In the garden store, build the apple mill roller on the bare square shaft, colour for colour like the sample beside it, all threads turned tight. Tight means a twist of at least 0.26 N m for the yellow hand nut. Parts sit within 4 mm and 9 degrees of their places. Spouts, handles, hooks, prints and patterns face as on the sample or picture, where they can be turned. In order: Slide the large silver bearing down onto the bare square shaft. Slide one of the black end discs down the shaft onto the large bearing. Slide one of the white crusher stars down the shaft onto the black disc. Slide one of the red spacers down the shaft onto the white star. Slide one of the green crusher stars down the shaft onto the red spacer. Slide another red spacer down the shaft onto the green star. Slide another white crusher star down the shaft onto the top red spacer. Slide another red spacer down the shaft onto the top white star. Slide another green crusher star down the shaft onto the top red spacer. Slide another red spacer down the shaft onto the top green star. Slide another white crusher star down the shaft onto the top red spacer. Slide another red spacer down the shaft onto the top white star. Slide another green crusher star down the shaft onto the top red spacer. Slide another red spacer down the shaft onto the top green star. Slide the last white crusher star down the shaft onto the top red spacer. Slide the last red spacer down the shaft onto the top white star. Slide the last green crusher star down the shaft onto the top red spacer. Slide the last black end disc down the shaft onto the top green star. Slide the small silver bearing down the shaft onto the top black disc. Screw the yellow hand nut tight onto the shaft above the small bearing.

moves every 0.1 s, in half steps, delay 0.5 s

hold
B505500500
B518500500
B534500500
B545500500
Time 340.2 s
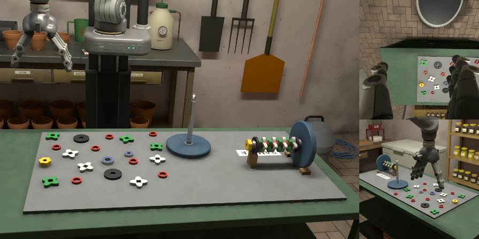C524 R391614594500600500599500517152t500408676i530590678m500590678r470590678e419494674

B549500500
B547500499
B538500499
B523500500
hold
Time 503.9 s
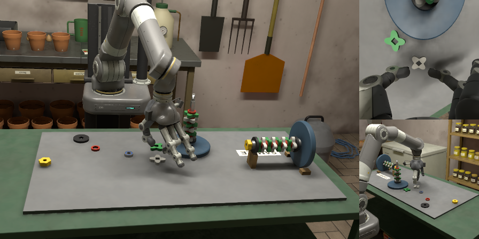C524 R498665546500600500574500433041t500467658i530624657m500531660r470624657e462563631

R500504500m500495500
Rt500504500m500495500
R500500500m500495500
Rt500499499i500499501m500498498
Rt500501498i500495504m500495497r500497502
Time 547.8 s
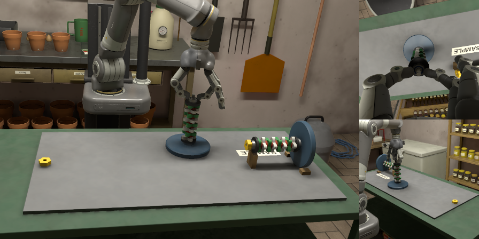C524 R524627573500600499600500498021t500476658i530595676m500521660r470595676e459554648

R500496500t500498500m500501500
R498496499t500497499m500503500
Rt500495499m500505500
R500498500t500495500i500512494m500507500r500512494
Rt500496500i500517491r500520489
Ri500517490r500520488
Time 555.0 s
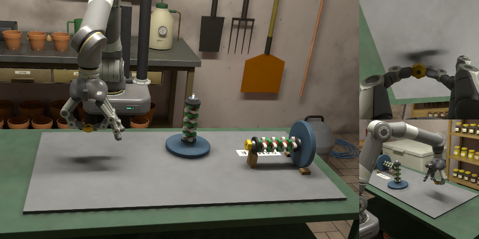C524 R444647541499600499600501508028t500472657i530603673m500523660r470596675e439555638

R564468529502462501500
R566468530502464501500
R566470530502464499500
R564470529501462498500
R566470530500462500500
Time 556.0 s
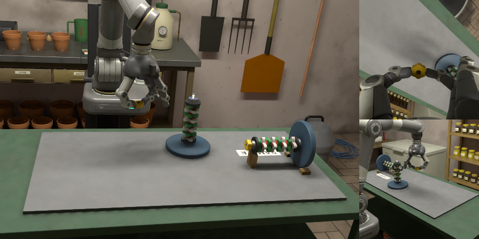C524 R482629559500600500566500575028t500472657i530606672m500523660r470596676e445550650

R573478527501464498500
R576482526500466500500
R576490524500474500500
R570496518501484498500
R549500512500492500500
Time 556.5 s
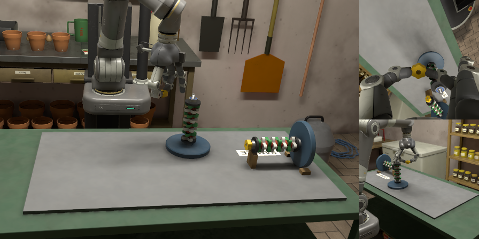C524 R502621567499600500535500594028t500472657i530606672m500523660r470596676e449551649

R527504506
R514504502
R502500501501500498500
hold
hold
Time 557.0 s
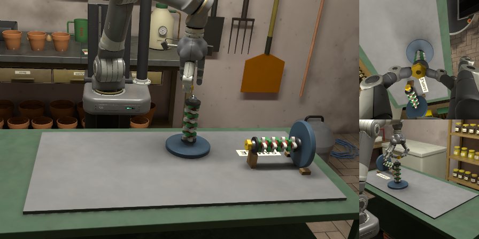C524 R520618573500600500511500599028t500472657i530606672m500523660r470596676e454553646

R500500500
R498504499
R496506499
R496508499
R500510500
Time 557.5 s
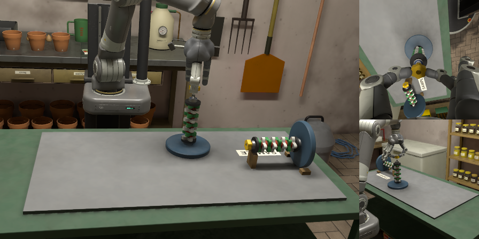C524 R524618573500600500510500599028t500472657i530606672m500523660r470596676e456554645

R500510500
R500510500
R500510500
R500512500
R500512500
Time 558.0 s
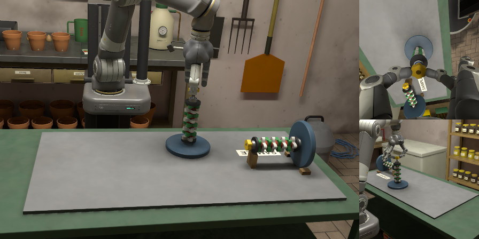C524 R523620573500600500510500599028t500472657i530606672m500523660r470596676e456554645

R500510500
R498506499
hold
R500500500
hold
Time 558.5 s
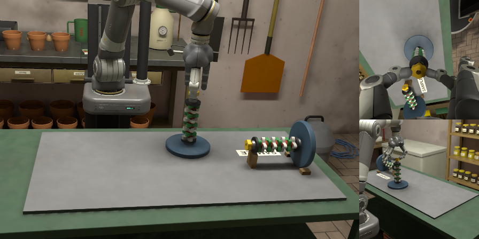C524 R524623573500600500510500599028t500472657i530606672m500523660r470596676e456554645

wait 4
R498500499500542500500t500505499m500491497r500499501
R498500499500584500500
R498502499500598500500
R498502499500598500500m500490496
R498502499500598500500
R498502499500600500500
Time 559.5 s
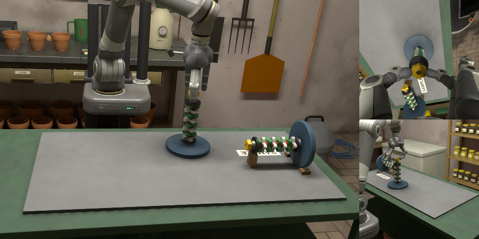C524 R524624573500600500515500599028t500473657i530606672m500524660r470596676e456554645

R498502499500600500500
R498502499500598500500
R498502499498598499500
R498502499498598499500
R498502499500598500500
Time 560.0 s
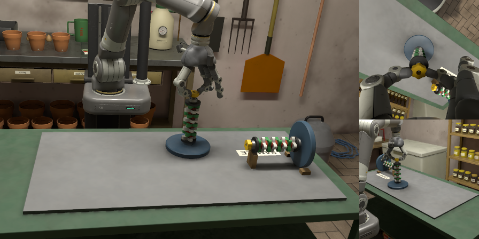C524 R524624573500600500588500547027t500473657i530606672m500524660r470595676e458554646

R498502499500600500500
R498502499500600500500
R498502499500598500500
R498502499501598498500
R498502499501598498500
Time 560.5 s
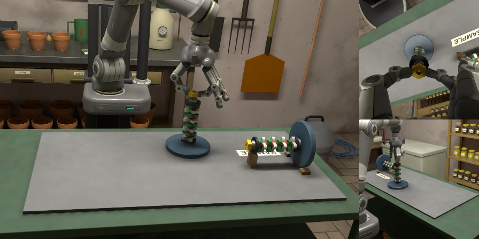C524 R524624573500600499594500465027t500473657i530606672m500524660r470595676e459554648

R498502499500598500500
R500502500500598500500
R498502499500598500500
R498502499500596500500
R500502500500598500500
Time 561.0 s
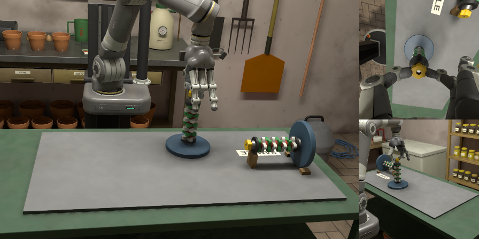C524 R524624573500600500525500403027t500473657i530606672m500523660r470595676e461554649

R498502499500598500500
R498502499499598502500
R500502500499598502500
R500502500500598500500
R500502500500598500500
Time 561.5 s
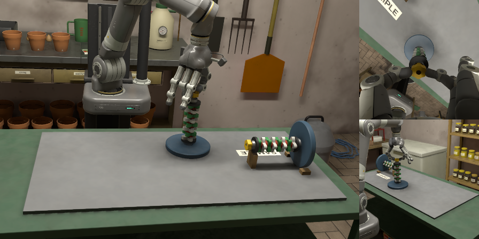C524 R523624573500600500429500430027t500472657i530606672m500523660r470595676e464554651

R500502500500598500500
R498502499500598500500
R498502499500598500500t500503499i500501499m500495498
R500502500499598502500t500501500i500501500m500499500
R498502499499584502500t500499500i500501500m500501500
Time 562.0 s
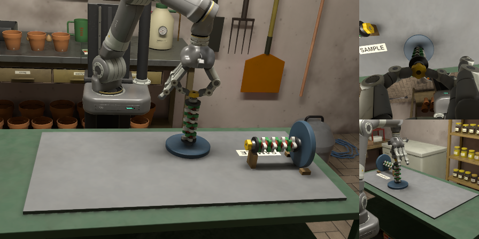C524 R523624573500600500400500508027t500472657i530606672m500523660r470595676e465554653

R498502499500546500500t500497500m500502500
R498502499500514500500t500496500m500503500
Rt500494500i500504497m500507500r500507497
Ri500508495r500517491
Rt500498501i500514489m500504500r500521487
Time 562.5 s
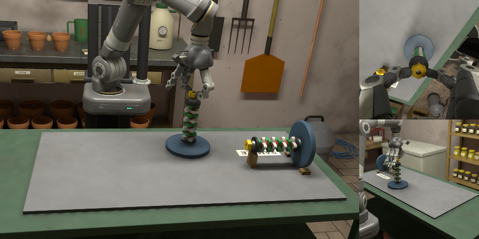C524 R524624573500600500448500586028t500472657i530605672m500524660r470595676e468554655

R500498500500492500500i500510492r500518487
R500498500500456500500i500510492
R500500500500418500500i500508494r500508493
R498500499500404500500i500506495r500506495
R498500499500400500500
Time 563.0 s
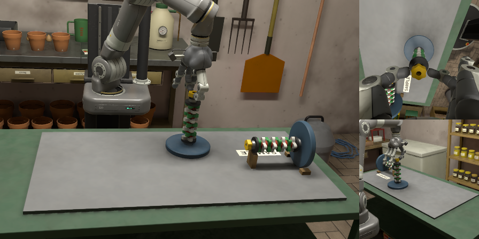C524 R523624573500600500468500595040t500467657i530608670m500530660r470603673e469554655

R500500500500400500500
R500500500502400501500i500503497
R501500498502400501500i500503497
R501500498500400500500
R500498500501400498500
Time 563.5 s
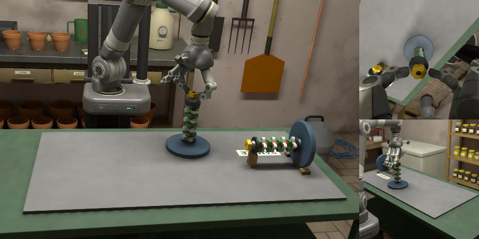C524 R523624573499600499419500558042t500466658i530623659m500531660r470623658e466554654

R500498500501400498500
R499500498500402500500
R500500500500402500500
R500500500500400500500i500504496
R500500500500400500500
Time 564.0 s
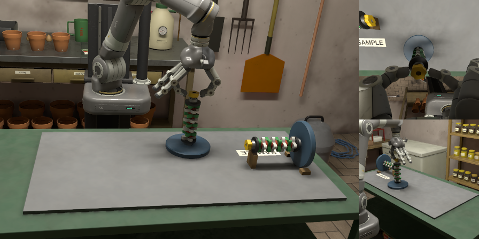C524 R523624573500600500406499465042t500466658i530622659m500531660r470625657e464554652

R500500500500402500500
R500500500500402500500
R500500500500400500500
R500500500500400500500
R502500501500400500500
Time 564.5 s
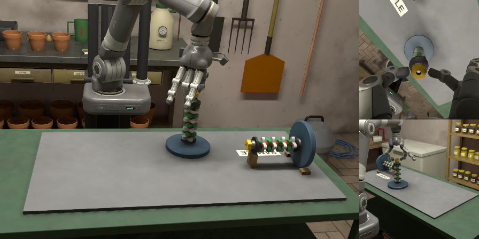C524 R523624573500600500466500406042t500466658i530622659m500531660r470625657e462554650

R501500502500402500500e501500498
R499500502500402500500
R499500502500400500500
R498500499499400502500
R500500500499402502500
